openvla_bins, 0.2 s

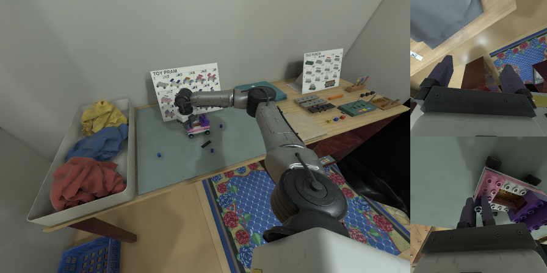R -91 -54 751, 2 69 72, 67 -55 50, 14. L -354 505 -73, 0 68 73, 36 -68 63, 94. Head -69 47. Camera 597, 0 -68 -73

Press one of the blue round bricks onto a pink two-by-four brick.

128 128 128 128 128 128 80 128 128 128 128 128 128 255 128 128
